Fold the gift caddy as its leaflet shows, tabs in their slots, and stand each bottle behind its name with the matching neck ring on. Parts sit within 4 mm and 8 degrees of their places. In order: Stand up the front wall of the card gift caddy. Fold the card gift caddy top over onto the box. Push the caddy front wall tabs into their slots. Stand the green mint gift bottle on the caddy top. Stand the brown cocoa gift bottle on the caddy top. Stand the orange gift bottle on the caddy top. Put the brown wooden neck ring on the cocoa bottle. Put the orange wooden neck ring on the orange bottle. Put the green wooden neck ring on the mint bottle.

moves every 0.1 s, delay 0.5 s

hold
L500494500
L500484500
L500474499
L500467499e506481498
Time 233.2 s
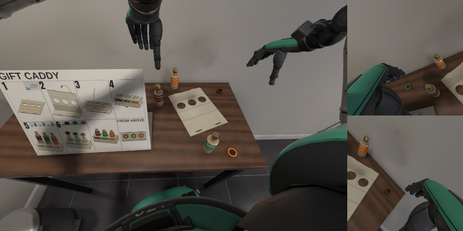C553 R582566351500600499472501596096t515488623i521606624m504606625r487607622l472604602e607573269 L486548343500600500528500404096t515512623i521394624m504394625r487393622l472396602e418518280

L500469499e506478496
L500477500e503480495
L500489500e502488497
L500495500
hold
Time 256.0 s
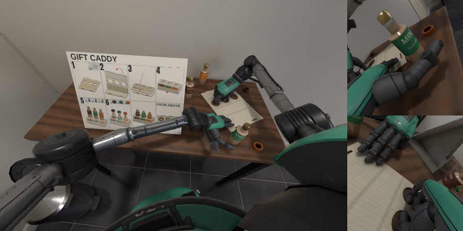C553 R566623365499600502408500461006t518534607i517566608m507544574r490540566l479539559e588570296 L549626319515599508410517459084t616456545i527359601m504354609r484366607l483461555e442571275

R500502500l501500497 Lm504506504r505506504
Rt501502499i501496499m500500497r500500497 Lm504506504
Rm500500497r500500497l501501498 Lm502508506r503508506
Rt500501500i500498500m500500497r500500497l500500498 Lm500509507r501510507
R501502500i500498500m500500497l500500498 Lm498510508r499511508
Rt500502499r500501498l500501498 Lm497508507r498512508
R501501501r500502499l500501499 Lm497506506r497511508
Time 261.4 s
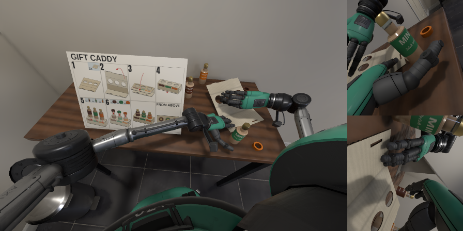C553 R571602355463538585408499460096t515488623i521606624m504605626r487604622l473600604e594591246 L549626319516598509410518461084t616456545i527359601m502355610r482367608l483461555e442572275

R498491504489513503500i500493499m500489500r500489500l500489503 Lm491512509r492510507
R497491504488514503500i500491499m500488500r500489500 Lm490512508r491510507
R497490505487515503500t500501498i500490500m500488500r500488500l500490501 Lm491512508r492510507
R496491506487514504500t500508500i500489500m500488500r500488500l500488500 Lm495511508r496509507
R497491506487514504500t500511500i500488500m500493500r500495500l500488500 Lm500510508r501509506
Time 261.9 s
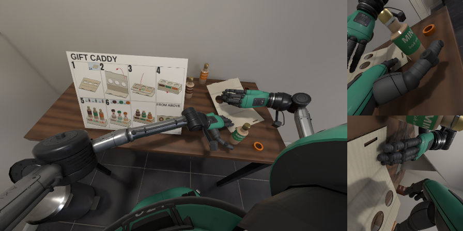C553 R571601355467541585406496466080t515499625i521593627m504595626r488595622l472597606e594591245 L549626320516598509411518459084t616456545i527359601m509354609r489366608l483461555e442572275

R497491507488514503500t500511500i500490500m500494500r500494500l500496500 Lm505509508r506508505
R497491507488515503500t500510500m500496500l500497500 Lm509508507r510505503
R497492507488515504500t500502500i500499500m500499500 Lm511509507r510506504
R497493507487515504500t500505499i500496499m500497499 Lm509510508r510507504
R497493508487514504500t500504500i500499500m500499500 Lm505511508r506508506
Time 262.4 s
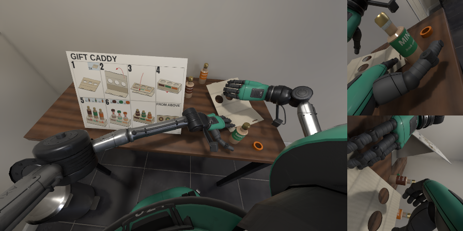C553 R570597357484556581401487489061t515505625i521582626m504579626r488579622l472583609e598588244 L550626319516598509410518461084t616456545i527359601m499355610r479367608l483461555e442572275

R498494508487514504500t500504500i500498500m500498500 Lm500511509r501509507
R497495508487514503500t500510498i500496499m500498499 Lm495511509r495510508
R497497509487515503500t500502500i500501500m500501500 Lm491512509r491512508
R496498511488515503500 Lm490512508r491512508
R496499512488515504500 Lm490512508r492512507
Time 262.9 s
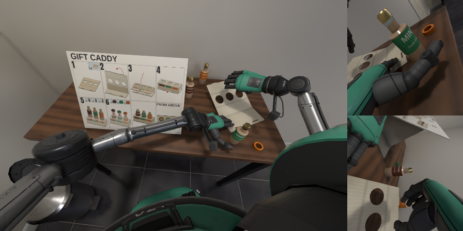C553 R569593360501574567404482521038t515518625i521571625m504571625r488571622l472573609e602585247 L549626320515598509410518459085t616456545i527359601m509353609r489365607l483461555e442572275

R496500513487514504500 Lm494511508
R495501515487514504500 Lm499510508r499510506
R495502516488515503500 Lm505508507r505508506
R495504516488515503500 Lm509508507r509507506
R495506517488514503500 Lm511508507r510506505
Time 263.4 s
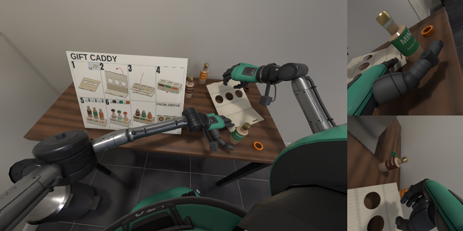C553 R568591364511587548414484549030t515524624i521569625m504570625r488571622l472573609e605580257 L549626319516598509410518460084t616456545i527359601m502355610r482367608l483461555e442572275

R495506517487514504500 Lm511509507r510507505
R495507517487515504500 Lm507511508r507508506
R495507517488515503500 Lm502511508r501509507
R495507517488514503500 Lm496510508r495509507
R496506516489513503500 Lm491511508r491507505
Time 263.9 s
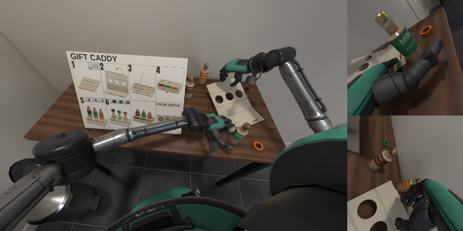C553 R566592370514596523431493572032t515523625i521570625m504571625r488571622l472573609e605575270 L549626319515598509410518460084t616456545i527359601m503354609r484366608l483461555e442571275

R496506515490512503500 Lm490512509r490505503
R497505512493510502500 Lm490512509r490504502
R498504508495506501500
R499502504498503501500 Lm497512509r497505503
Lm502512509r503506504
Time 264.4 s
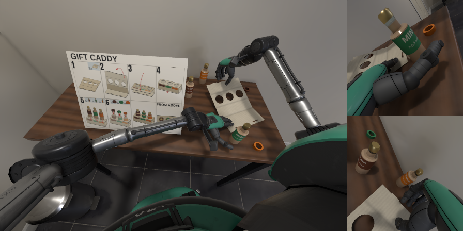C553 R563595376512599500450506586032t515523625i521570625m504571625r488571622l472573609e598573284 L549626320516598509411518459085t616456545i527359601m509354609r489365608l483461555e442572275

R501501502500500500500 Lm507512509r509507505
Lm510513509r511508506
R500501501 Lm510512509r510508506
R500501500t500499500i500501500m500501500r500502500l500501500 Lm508511508r509507505
R501507498t500498500i500502500m500502500l500502500 Lm504509507r505506505
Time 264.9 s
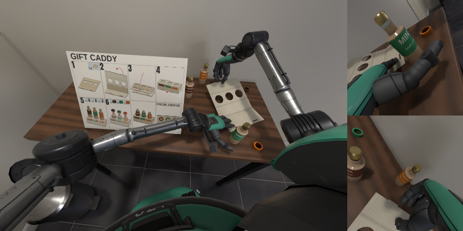C553 R561598382506598484465517592032t515523625i521570625m504571625r488571622l472573609e592572292 L549626319515598509410518461085t616456545i527359601m499354609r478365607l483461555e442572275

R502516495 Lm499508507r500506506
R502523493 Lm494506506r494507506
R503526492 Lm489506506r491510507
R503526494501500501500 Lm489507506r491508506
R503525495503500501500 Lm490509507r491508505
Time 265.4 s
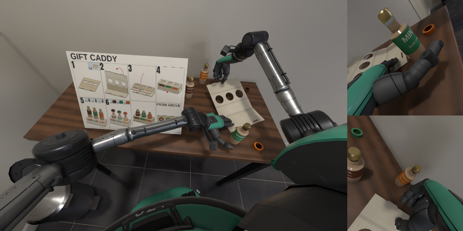C553 R561598381506598484465518592032t515523625i521571625m504571625r488571622l472573609e592572292 L549626320516598509411518459084t616456545i527359601m509354608r489365607l483461555e442572275

R502519496507500503500 Lm494510508r495508505
R502513496510500504500 Lm499512509r500506504
R503509495514500506500i500497500l501496500 Lm504511509r505506505
R503508494517500507500i500496500 Lm508510508r508508505
R503507493518501508500i500495499l501495500 Lm509511508r510509506
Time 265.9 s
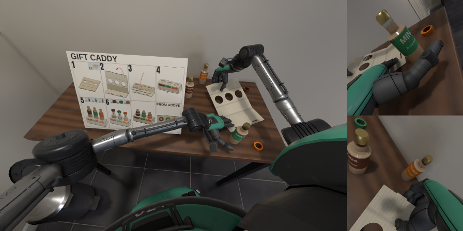C553 R562607379506598484465517592036t515521625i521572625m504572625r488572622l472575609e593575287 L549626319516598509410518459085t616456545i527359601m503353608r483365607l483461555e442572275

R503507493519501508500t500498500i500493499r500500499l501495500 Lm508511508r509509506
R503505493519500508500l501495500 Lm504511508r504509507
R503504493519500507500t501499500i500494499 Lm499511509r499509507
R503503493519500507500i500494499 Lm493511509r493509507
R503502492519500508500r500499500 Lm489511509r491510507
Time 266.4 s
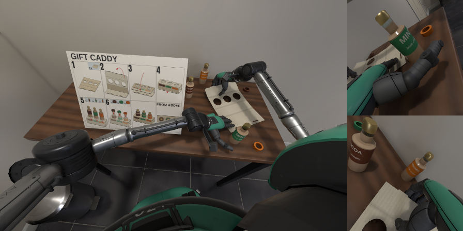C553 R563613377498600505464495593037t515522624i521576626m504573625r488573622l472578609e598581274 L549626319516598509410518461085t616456545i527359601m504354609r484365607l483461555e442572275

R503500491516500507500 Lm490511508r491510507
R504499489511501505500 Lm490511508r491510506
R506499486i499494500 Lr494509506
R507500483498500500500t500500501l500497500 Lm496510507r497508505
R507501482492500498500t500501500 Lm500509506r501507505
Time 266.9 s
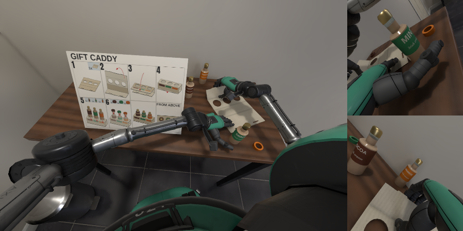C553 R563614376488593533466465587036t515521624i521573625m504573625r487573621l473575609e598587257 L549626320516598509410518459084t616456545i527359601m509355609r489366608l483461555e442572275

R507503483488500496500i500495499 Lm504508506r505506504
R506505485485500495500r500499500 Lm507507506r508506504
R505507487484500494500 Lm507507506r508506504
R504506490484500494500 Lm505508507
R504506492485500495500m501498500l500502500 Lm501509508r501508506
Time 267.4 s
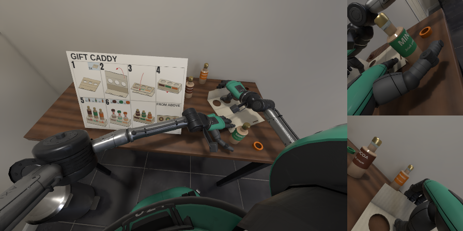C553 R565612371481584551470446578037t515521624i521573626m504573625r487573621l473574609e600587246 L550626319516598509410518461084t616456545i527359601m500355610r480367609l483461555e442572275

R503505495488500496500l500503500 Lm496509508r497509507
R502504496492500497500 Lm492510508r492510507
R502503498m500498499 Lm489511508r491510507
R501503499497500500500m500497499 Lm490511508r491510507
R501503499498500500500i500494498 Lm491511507r493509507
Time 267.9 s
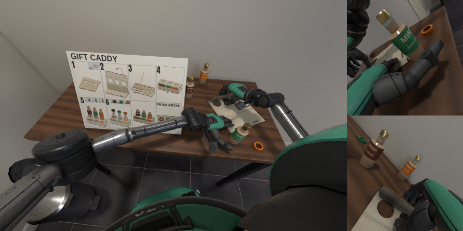C553 R568614362489595530466468589036t516522624i521573626m504574626r487573622l473572609e603584246 L549626320516598509410518460085t616456545i527359601m509353608r489365607l483461555e442572275

Rm500496499 Lm495511507r496508506
Lm499510507r500508506
Lm503508507r504507504
Ri500496500m500496499 Lm506507507r506504503
R500505500503500502500 Lm507506506r507503502
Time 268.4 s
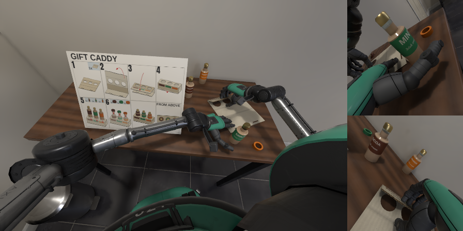C553 R569614361493598519465480592037t516522624i521573626m504574626r487573622l473575609e605581250 L550626319516598509410518461084t616456545i527359601m502355610r482367608l483461555e442572275

R501506499508500504500i501497500 Lm506507506r506505503
R501507498512500505500 L499507499m503509507r503505503
R501508498512500505500i500499500 L501504498m499511508r498507505
R501507499508500503500i500500501 L502499497m495511508r494508506
Rm499499500e495504494 L502494497m493512508r491509507
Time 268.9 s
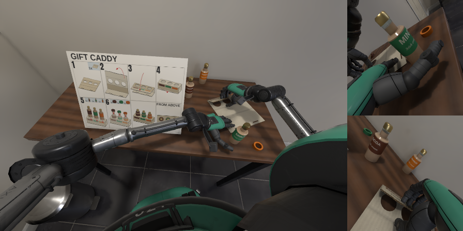C553 R569614360493598519465480592035t516522624i521571624m504573625r487573622l473575609e605581250 L549626319516598509410518461084t616456545i527359601m504354609r484366608l483461555e442572275

Rt499498501i500500501m499500500 L498492500497504504500m493510507r492508506
R500505501i500500499 L492493504498508503500m495505505r495503503
L492501505499507502500m499500501r501496498
Rt498497500 L496509502m505495496r505493495
Ri499499500 L499514500m510489490r506495495
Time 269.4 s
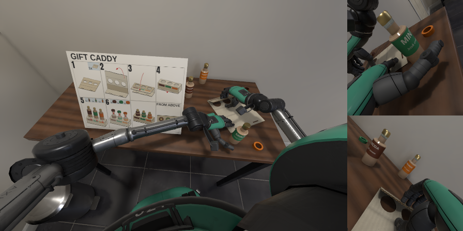C553 R569615360487593535467462587033t516523624i521570625m504571625r487572622l473575609e602584242 L549625319515599508410516459084t616456545i527359601m505355610r485367608l483461555e442571275

Rm501500500 L500516500m511488489r504497497
L501513500m511492491r506499498
L501509499m506499498r506503502
Rt499497501 Lm498505505r507509507
Lm493507507r506508507
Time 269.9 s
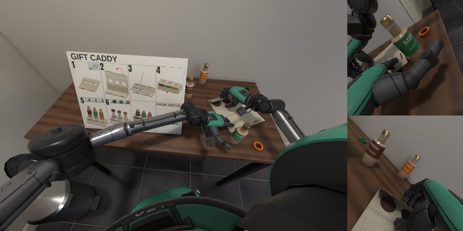C553 R569615360487592536467462586035t516522624i521572625m503572625r487572622l473575609e601585241 L547624320512599506407514466082t616456545i527359601m500359613r480369611l483461555e442569277

Rt499494500i500501500m500502500r500503500l500502500 Li501500499m489510510r505507507
R501502500496500499500t499487500i501508500m500508500r500508500l500507500 L501508498m489512510
R501497500491500497500t499479499i501515500m500513500r500513500l500513500 L500510499m489512510
R500494502487500495500t499472499i501521500m500520500r500515500l500515499 Lm490513510r504507505
R499493504487501495500t500479498i500522498m500522499r500516500l500514497 Lm490512509
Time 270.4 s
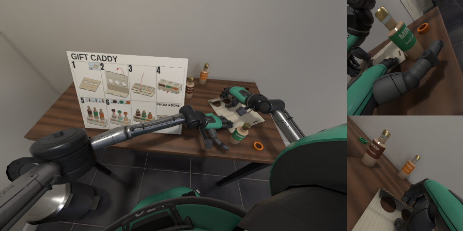C553 R569615360487592536467462586035t515522624i521572625m504572625r487572622l473575609e601585241 L547627320514599507407515466088t616456545i528359600m513348602r485361603l483461555e442571276

R498493506487501496500t501493500i500513499m500519498 Li501498498m493511509
R498493506487500496500t501502501i499501500m500505500r500507500l500504498 Li502498497m496510508
R498494507489500496500m500496501r500503500 Li502498498m499509508r505507506
R498495507491500496500i500495501m500493501 Lm502508508
R498496508492500497500r500499500l499502499 Lm505507507
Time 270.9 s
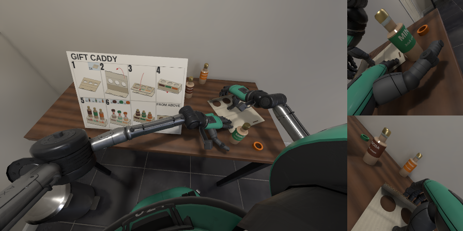C553 R569614360490596526466472590070t514503624i522588626m504587625r487586622l473588609e603584246 L548627320516598508407517467085t616456545i528361602m502352606r486362605l483461555e441571275

R498496508491500497500i500499500m500498500r500498500 Lm506508508
R498496509490500497500 Lm505511510
R498496510490500496500 Lm504512510
R497496510489500496500l499504498 Lm502512511r503508506
R497496510489500496500 Lm500512510r503508506
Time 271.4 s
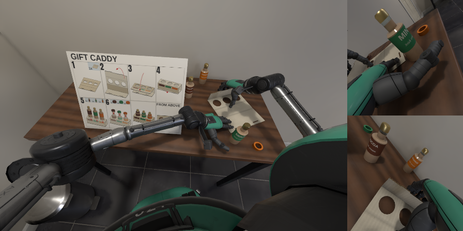C553 R568611362498600507465493594085t515497624i521597625m504598625r487598622l473594607e606578259 L548627320516598508407518467086t616456545i530360601m502351606r487362605l483461555e441571275

R498497508489500496500l499503499 Lm498512510r504508506
R500499504489500496500l499503499 Lm497511509
R500504501490500496500 Lm496511509r504508506
R500508500491500496500 Lm496511509
R501507500493500497500 Lm496512510r505508506
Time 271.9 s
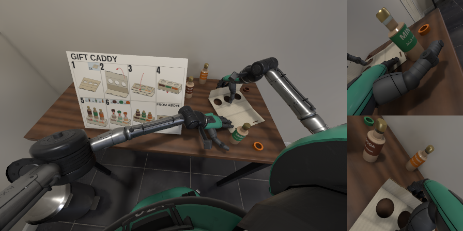C553 R567609366504599489466512593084t515497624i521596625m504596625r487597622l473594607e606573273 L548627320516598508408518466086t616456545i530359600m506351607r489363605l483461555e441571275

R501503501497500499500
hold
Lm498512510r505508506
Lm499512510
hold
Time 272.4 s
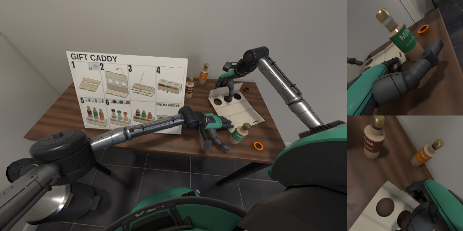C553 R567609367511595470467532589084t515497624i521596625m504596625r487597622l472597606e601571283 L548627320516598508408518466086t616456545i530359600m504352607r489363606l483461555e441571275

Lm500511509
R502501501 Lm500511509
Lm500511509r505508506
R501501501
Lm500512510
Lm499512510
R501502499499500500500
R502506495496500499500 Lm498512510
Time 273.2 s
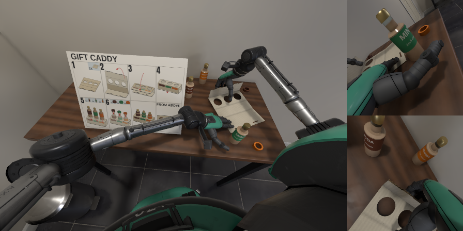C553 R567610367512594468468534588084t515497624i521596625m504596625r487597622l472597606e600571284 L548627320517598508408518466086t616456545i530359600m504352608r491363606l483461555e441571275

R503507492494500498500 Lm497512510
R503501492495500499500
R503494492 Lm496512510
R504489492 Lm496512509
R505486492501500500500 Lm496511509
R504483491503500501500
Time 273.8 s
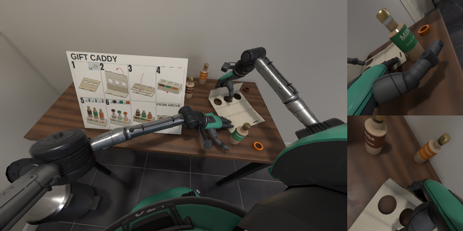C553 R567611365513593465468538587084t515497624i521596625m504596625r487597622l472597606e600571285 L548627320517598508408518466086t616456545i530359600m505352608r492363606l483461555e441571275

R505481488505500502500 Lm497512510
R507480484506501503500i500498501
R508479481507500503500 Lm498512510
R509480478508500503500i500497501
R509483476509500504500e509509465 Lm499512510
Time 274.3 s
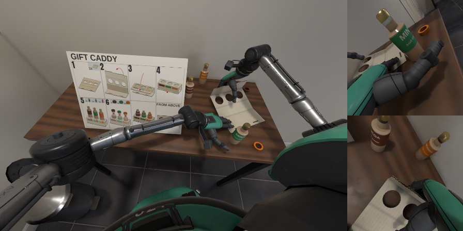C553 R569607361513592463468539586084t515497624i521597625m504596625r487597622l472597606e602569283 L548627320517598508408518466085t616456545i530359600m504352608r492363606l483461555e441571275

R510487472509500504500i500496500
R512490470510500504500
R513492469510500504500i501496500
R513495469509500504500
R512499470508500503500 Lm498512509
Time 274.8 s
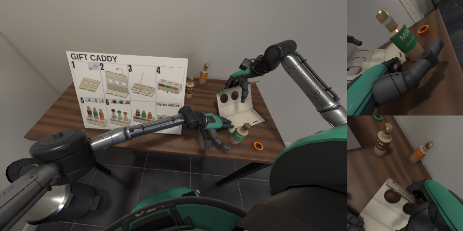C553 R572597353509596475467527591085t515497624i521598625m504596625r487597622l472597606e611566271 L548627320517598508408518466086t616456545i530359600m504352608r492363606l483461555e441571275

R512503471508500503500i500497501
R511505472507499503500
R511507474507500503500 Lm497513510
R509509478506500503500m500499500
R508512482506500502500
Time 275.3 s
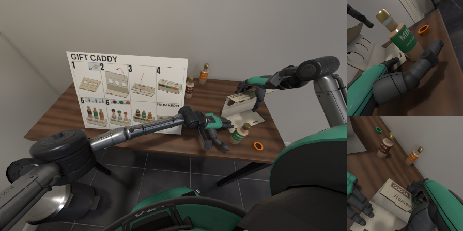C553 R577592339502600494466507594084t515497624i521596625m504596625r487597622l472597606e608578248 L548627320517598508408518466086t616456545i530359600m504352608r492363606l483461555e441571275

R506513485506500502500
R506514487506500503500
R505514490506500503500i499498500 Lm498513510
R504515492506500503500e485496476
R503515494506500503500e490492477 Lm499513510
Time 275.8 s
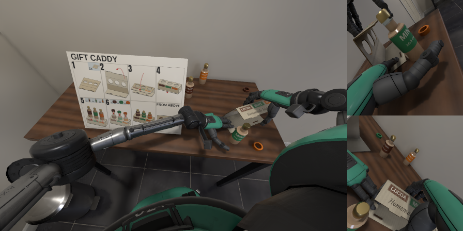C553 R582594324496600509466490594083t515497624i521595626m504596625r487597622l472597606e596586226 L548627320517598508408518466085t616456545i530359600m504353608r492364606l483461555e441571275

R503515495506500502500e491492479 Lr503508506
R502515497505500502500e491494484 Lm500512510
R502516498504500502500e493494487 Lm501512510
R502515499503500502500m500497501e496494490
R501515500503500502500i501494502m500496501e498494491 Lm502512510
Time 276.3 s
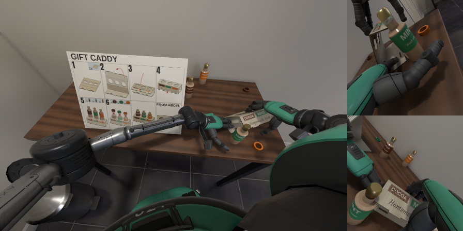C553 R584600319492597521467477592084t515497624i521597625m504597625r487597622l472597606e585587212 L548627320517598508408518466085t616456545i530359600m503352607r493364606l483461555e441571275

R501513501502500501500i501493502m500494501e501494493 Lm503512510
R501512501501500501500i501491502m500493501e502495495
Rm500492501 Lm504512510
Ri500490502
Ri500489502m500491501
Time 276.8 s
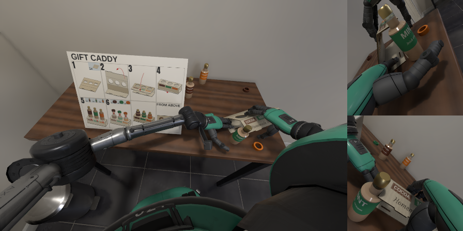C553 R584605318489594532468466588087t515497624i520599624m504600625r487597622l472597606e581584204 L548627320516598508408518467086t616456545i530359600m503352607r494363606l483461555e442571275

Rm500491501
R501506501496500500500i500489501m500490501
R501502502495500499500i500488501e512495503
R500498504495500499500m500490501
R499495505494500499500e518494507
